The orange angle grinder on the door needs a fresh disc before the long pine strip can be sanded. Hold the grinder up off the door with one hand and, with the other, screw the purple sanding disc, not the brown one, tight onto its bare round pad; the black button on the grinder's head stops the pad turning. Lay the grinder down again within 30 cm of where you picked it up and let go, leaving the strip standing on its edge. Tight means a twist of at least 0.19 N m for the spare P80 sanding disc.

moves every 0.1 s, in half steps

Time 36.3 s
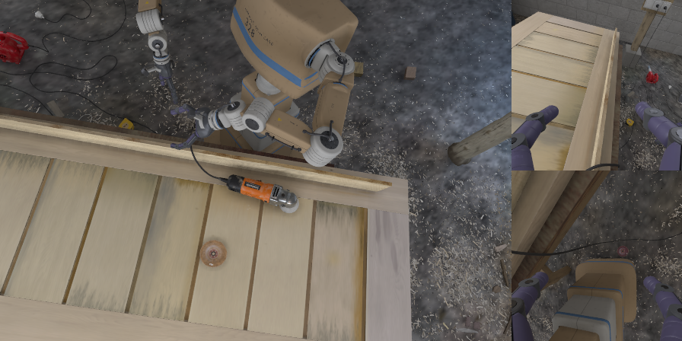C568 R441832467507596472448528581115t500434646i500565647e429753538 L459764388416554508494477597092t500555646i500446647e569731363

R527590538509478513500 L522424456532496517500
R531596528508480512500 L520438463525496513500
R533594521506480513500 L514458477517498509500
R533596519506480513500 L506478492
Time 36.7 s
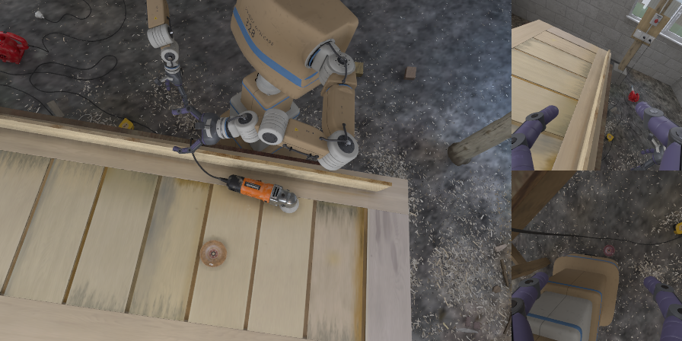C568 R447853473502598479433517573115t500434646i500565647e432763537 L463751380411544514494459591092t500555646i500446647e578732361

R535594514505482512500 L503492500
R535598514505484512500
R532598511504484510500
R528598507504486507500
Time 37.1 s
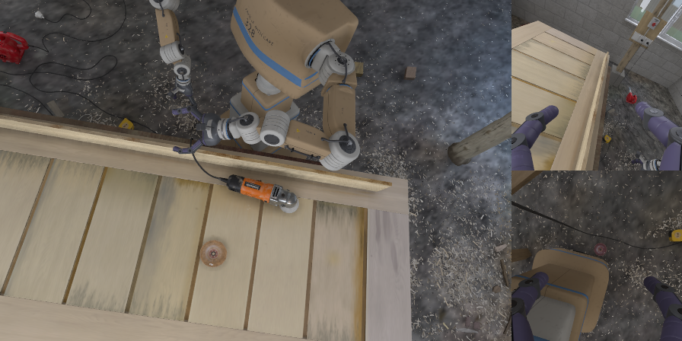C568 R452871476498599483425509565115t500434646i500565647e439775532 L463750380411543515495458591092t500555646i500446647e579732361

R528600504504488507500
R525598501502490509500
R524598500501492507500
R523598498501492504500
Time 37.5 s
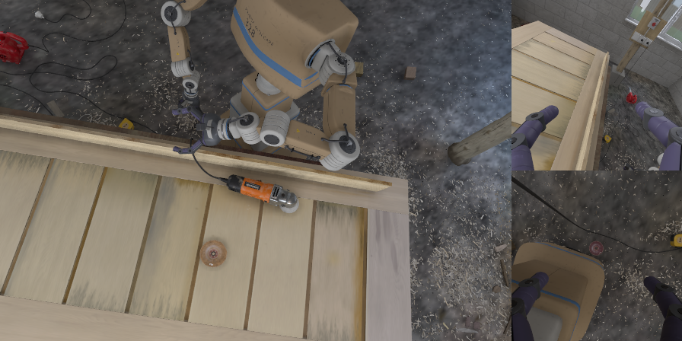C568 R458896476494599486418503558115t500434646i500565647e450787524 L463751380411543515495458591092t500555646i500446647e579732361

R521594500501492504500e583548446
R516572497501494504500
R509544495
R506520500
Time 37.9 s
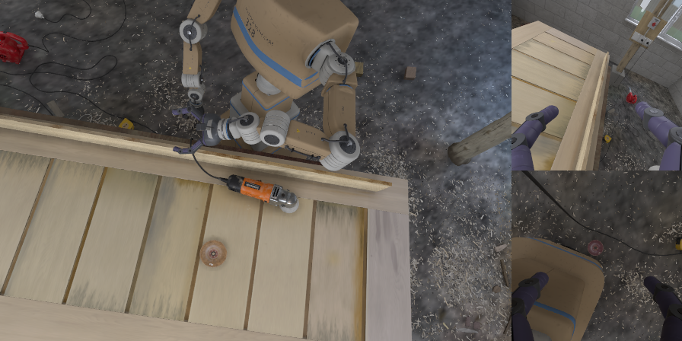C568 R462912475492599488416500554115t500434646i500565647e466795515 L463751380411543515495458591092t500555646i500446647e579732361

R501502501499500501500
hold
hold
hold
hold
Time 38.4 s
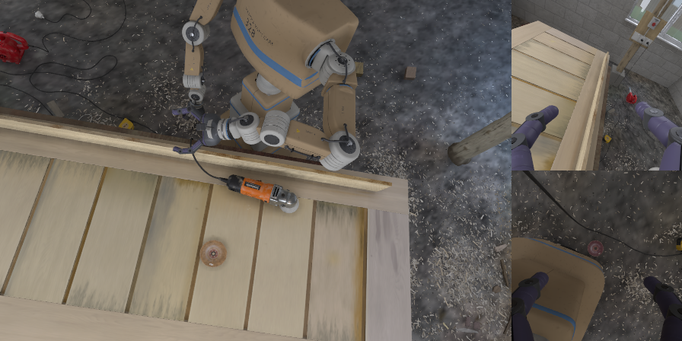C568 R462913475492599487416500554115t500434646i500565647e467796515 L463751380411543515495458591092t500555646i500446647e579732361

R498496504 L500498506
R497496503
hold
hold
hold
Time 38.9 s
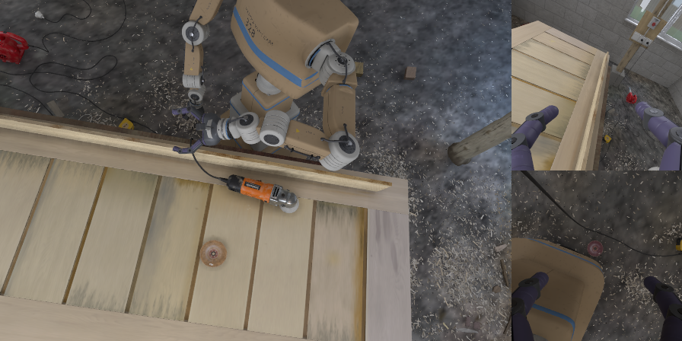C568 R461912475492599487416500554115t500434646i500565647e467796515 L463751380411543515495458591092t500555646i500446647e579732361

L503492503501500501500
L509478498504500504500
L523456490508500509500
L543428479513500515500
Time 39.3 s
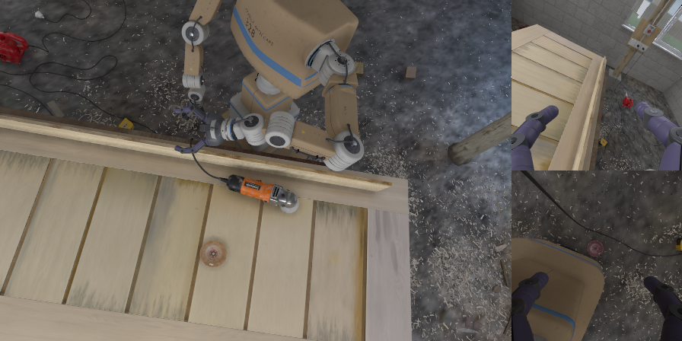C568 R461913475492599487416500554115t500434646i500565647e467796515 L466745378409538516497454589092t500555646i500446647e582732361

L564404472516502521500
L585382466517504528500
L609368468514506530500e594510512
L637358475510506532500e604512522
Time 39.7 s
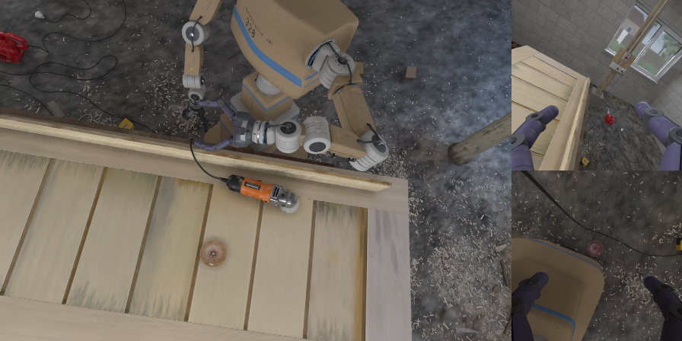C568 R462912475492599487416500554115t500434646i500565647e467796515 L482723372404520521507445583092t500555646i500446647e600732362

L663354489504508531500
L681362511494510529500
L695372536485510525500
L692398563477508516500e612496582
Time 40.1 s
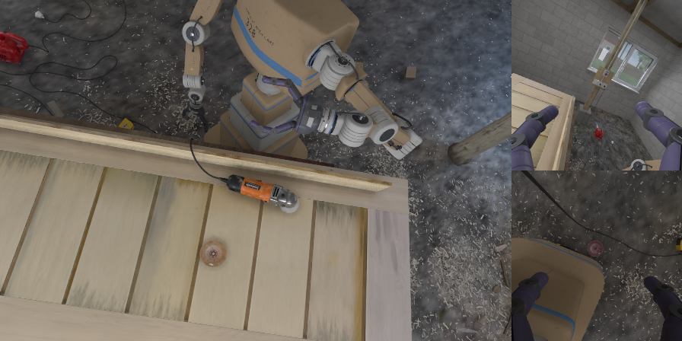C568 R462912475492599487416500554115t500434646i500565647e467796515 L524692374403500526523453585092t500555646i500446647e626733373

L679426586471506507500e601494590
L662452604465506497500e593492596
R500498503 L635476610464502490500e576490598
L607496608465500483500e561486596
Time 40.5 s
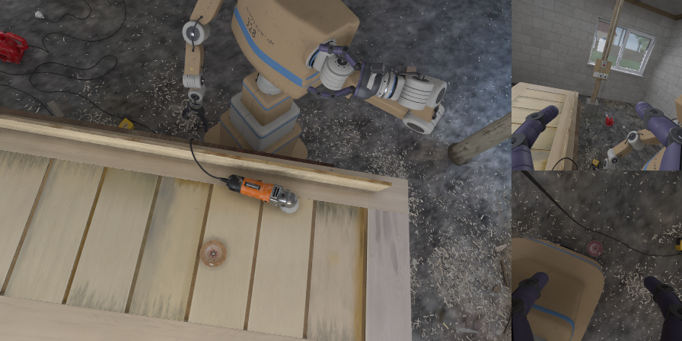C568 R461912476492599487416500554115t500434646i500565647e467796515 L556684394404509526523474594092t500555646i500446647e646731394

L586510603470498479500e549488593
L564520588476496476500
L546522572480494478500
L529516550485496484500
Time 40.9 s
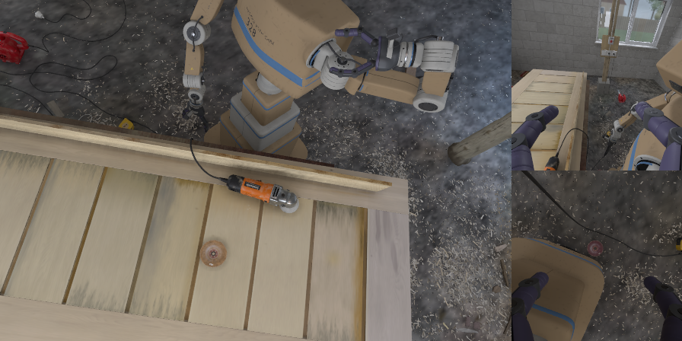C568 R462912476492599487416500554115t500434646i500565647e468796515 L569688411406528518515487598092t500555646i500446647e654729411

L517510531491498490500
hold
hold
hold
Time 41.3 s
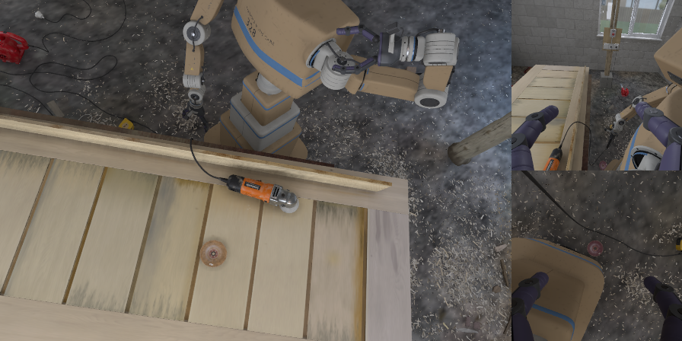C568 R462912476492599487416500554115t500434646i500565647e468796514 L570690413406531517514489598092t500555646i500446647e655729415

L500498506
R500504503e496504501 L500502506e501504504
R500510503e496512498 L501510504e500510506
R501518501e496518498 L500516503e500518503
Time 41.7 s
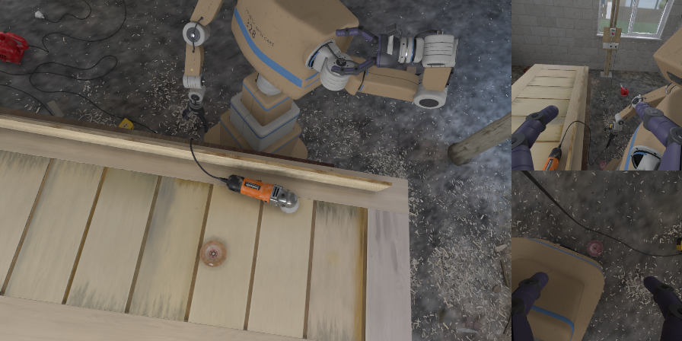C568 R461914476492599487416500554115t500434646i500565647e467797514 L570691413407531517515489598092t500555646i500446647e655730415

R501522501e499524499 L500522503500500500500e500524503
R501530501e499530499 L501528504e500530503
R500536503e497536497 L501534504e500538503
R500542500e500542497 L500542506e500544503
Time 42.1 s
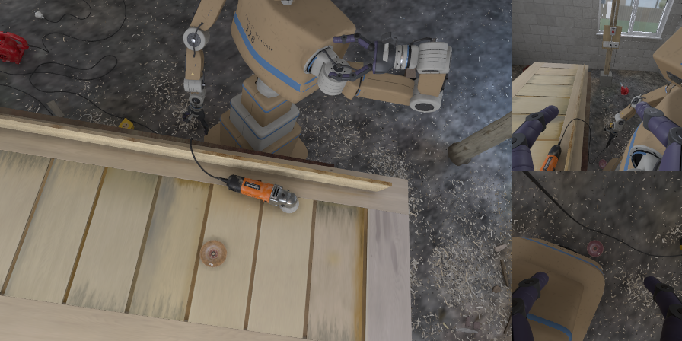C568 R462920476492599487416500554115t500434646i500565647e467803514 L570697413407531517515489598092t500555646i500446647e655737415

R500548500e507548496 L498548504e500550503
R500552503e517550492 L500552503e501552501
R501546501e509546495 L500546503e500548500
R501544501e503544497 L501542504e499544501
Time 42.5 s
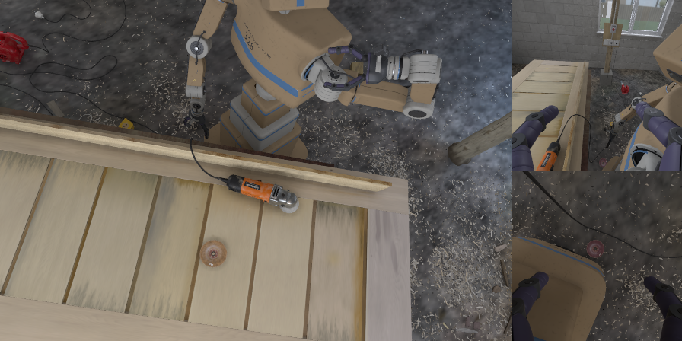C568 R462932476492599487416500554115t500434646i500565647e469813513 L570709413406531517515489598092t500555646i500446647e655748416

R499540501e496542498 L501538504e499540501
R501540501e496542498 L498538504e499542501
R500540503e494542500 L500540503e499542501
R500538503e492540500 L500538503e499542501
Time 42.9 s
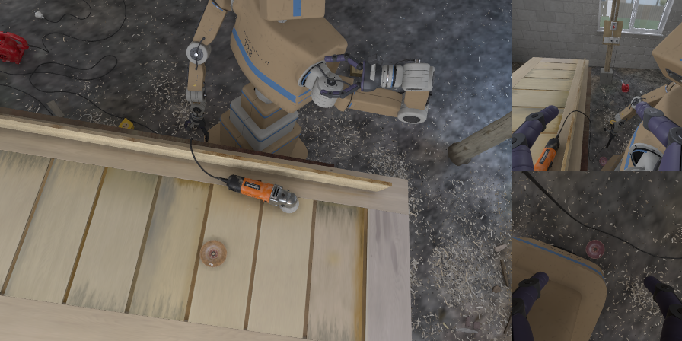C568 R462941476492599487416500554115t500434646i500565647e468822513 L570718412407531517515489598092t500555646i500446647e655757416

R500538500e496540498 L501538504e497540500
R500540500e496542498 L501540504e497542500
R501542501e497544497 L501542504e497544500
R500540503e496542498 L500540503e497542500
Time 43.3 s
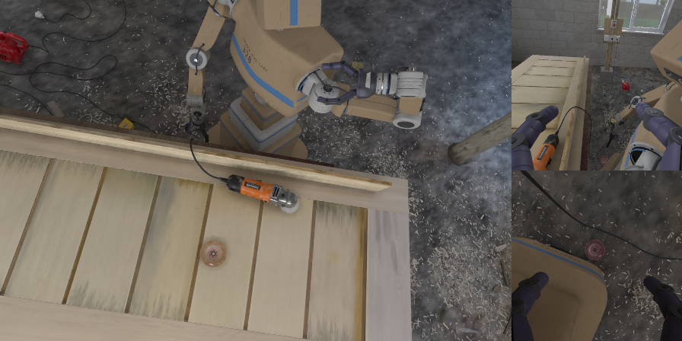C568 R462950476492599487416500554115t500434646i500565647e467831513 L570727413406531517515489598092t500555646i500446647e655766416

R501538501e496540498 L498538504e497540500
R501538501e494540500 L498536504e499538501
R501540501e494542500 L501538504e499540501
R500540500e493542498 L501538504e497542500
